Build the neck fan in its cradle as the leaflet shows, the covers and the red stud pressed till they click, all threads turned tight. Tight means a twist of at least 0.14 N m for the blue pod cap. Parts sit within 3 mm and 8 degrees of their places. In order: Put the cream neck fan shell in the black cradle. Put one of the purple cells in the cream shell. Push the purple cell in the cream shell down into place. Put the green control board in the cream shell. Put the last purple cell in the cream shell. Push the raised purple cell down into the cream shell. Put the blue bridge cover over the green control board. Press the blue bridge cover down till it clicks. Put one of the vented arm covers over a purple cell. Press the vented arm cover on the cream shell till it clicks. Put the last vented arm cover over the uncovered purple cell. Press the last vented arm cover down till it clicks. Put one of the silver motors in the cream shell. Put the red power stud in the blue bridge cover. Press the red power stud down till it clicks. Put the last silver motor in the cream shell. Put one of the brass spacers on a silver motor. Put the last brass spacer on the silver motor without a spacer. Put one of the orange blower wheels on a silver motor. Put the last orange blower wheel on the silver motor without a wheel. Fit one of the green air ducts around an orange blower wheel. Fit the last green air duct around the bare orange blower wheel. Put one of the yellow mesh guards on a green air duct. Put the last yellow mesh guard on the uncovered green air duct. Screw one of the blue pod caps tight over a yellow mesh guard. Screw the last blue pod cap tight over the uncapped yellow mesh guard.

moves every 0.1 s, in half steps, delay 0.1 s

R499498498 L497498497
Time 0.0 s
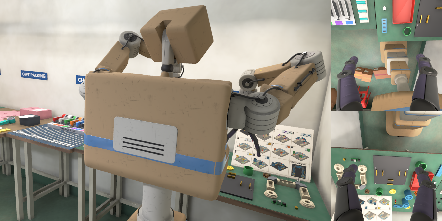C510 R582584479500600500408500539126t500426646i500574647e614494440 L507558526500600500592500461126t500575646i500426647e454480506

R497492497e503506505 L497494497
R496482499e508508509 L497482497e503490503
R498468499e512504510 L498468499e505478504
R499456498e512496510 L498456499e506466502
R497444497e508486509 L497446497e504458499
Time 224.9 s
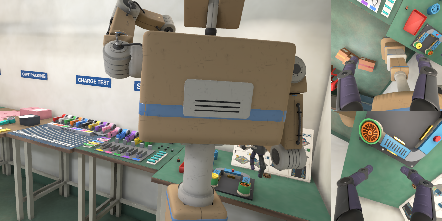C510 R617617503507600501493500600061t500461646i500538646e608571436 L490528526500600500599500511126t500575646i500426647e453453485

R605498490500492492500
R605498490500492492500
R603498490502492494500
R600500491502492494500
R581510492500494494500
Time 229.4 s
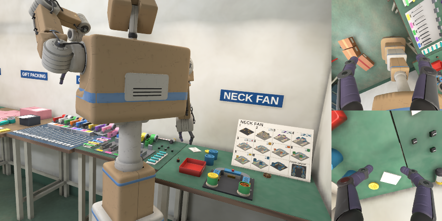C510 R540619609511599509435501576061t500461646i500538646e527571536 L381528547500600500580500559126t500575646i500426647e370453494

R588492535503494497500
R597496540503492497500
R601500541503494497500
R597512538503494497500
R592526534504494495500
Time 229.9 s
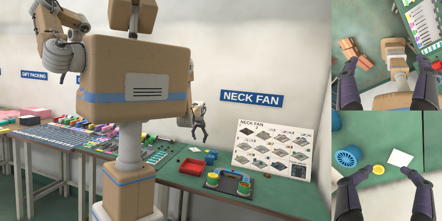C510 R565618619512599511431500573061t500461646i500538646e529569549 L381528548500600500580500559126t500575646i500426647e370453494

R577546528504494495500
R555560520504494495500
R530558511
R510542501503498497500
R501522496
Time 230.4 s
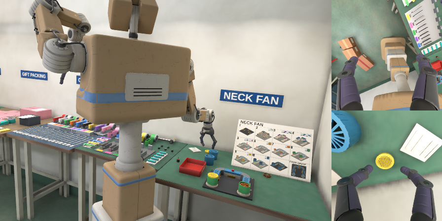C510 R580632625514598513428501570061t500461646i500538646e536564560 L381528547500600500580500559126t500575646i500426647e370453493

R499506496
hold
hold
R505508497
R509518496
R507520496
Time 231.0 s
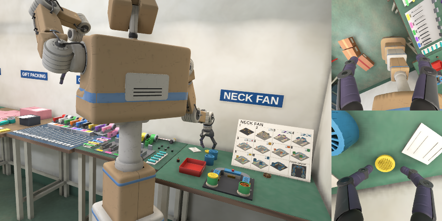C510 R580635625514598514428501569061t500461646i500538646e537563560 L381528547500600500580500559126t500575646i500426647e370453493

R503518497
R499510498
hold
R499500496t500505500i500495501
hold
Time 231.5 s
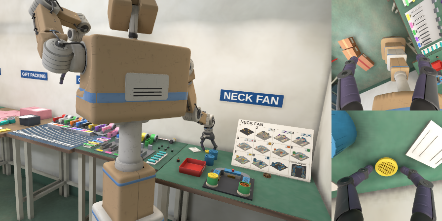C510 R581639625514598515428500569060t500461646i500538646e538562561 L381528547500600500580500559126t500575646i500426647e370453493

Rt500505500
Rt500505500i500495500
Ri500495500
Rt500501500i500499500
Rt500503499i500493499
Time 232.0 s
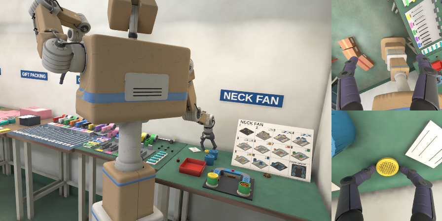C510 R581639625514598515428500569052t500468646i500537647e538562561 L381528547500600500580500559126t500575646i500426647e370453494

Rt500507498i500487498
Rt500508498i500484497
Rt500507499i500486498
Rt500508499
hold
Ri500486498
hold
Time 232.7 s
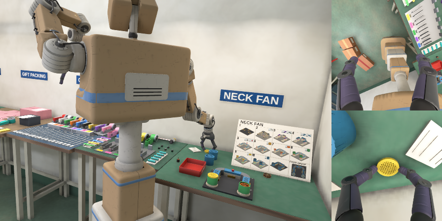C510 R581639625514598515428500569046t500472646i500534646e538562561 L381528547500600500580500559126t500575646i500426647e370453493

hold
R499488496
R499474496
R497454495500498500500
R494438490
R483420479500496500500
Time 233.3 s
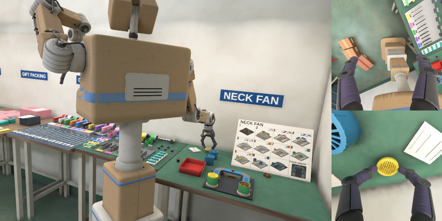C510 R581633625514598515427500569045t500471646i500532646e537563560 L381528547500600500580500559126t500575646i500426647e370453493

R469416462500496500500
R454440441500494500500
R441470429
R443494430499496502500
R456508444498496501500
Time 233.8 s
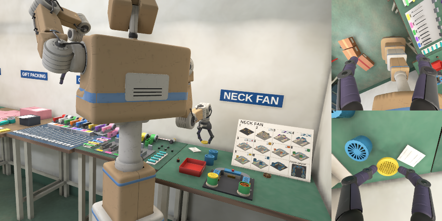C510 R572618614514598516425500566045t500471646i500532646e529570547 L381528547500600500580500559126t500575646i500426647e370453493

R474510468
hold
R499498498
hold
hold
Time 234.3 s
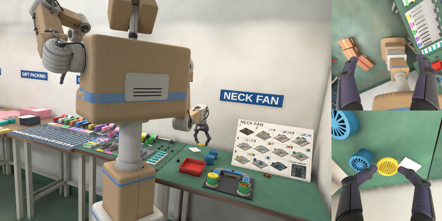C510 R566620607514598515424501565045t500471646i500532646e524571539 L381528547500600500580500559126t500575646i500426647e370453494

hold
hold
R499496498
hold
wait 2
R499496496 B500502496
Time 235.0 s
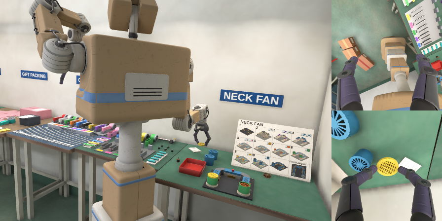C510 R565620607513598515424501565045t500471646i500532646e524571540 L381528547500600500580500559126t500575646i500426647e370453494

B500506482
B500512465
B500518450
B500522439
B499522435
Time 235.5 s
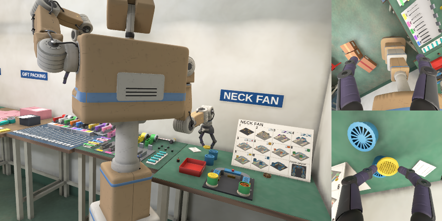C510 R574620591515598513432501573045t500471646i500532646e525571531 L384528553500600500587500550126t500575646i500426647e367453499

B499520441
B500517452
B500512467
B500505484
B500501489
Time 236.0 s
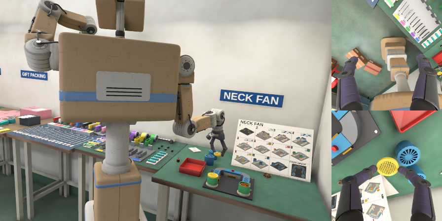C510 R583620565517598510446501584045t500471646i500532646e524571513 L389528561500600500594500534126t500575646i500426647e364453512

B500499480
B500499465
B500499452
B501500442
B501500434
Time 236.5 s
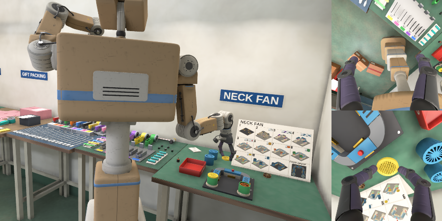C510 R593620548518598508456501590045t500471646i500532646e528571505 L401528567500600500597500522126t500575646i500426647e368453521

B501499428
B500499427
B500499428
B500499434
B501499444
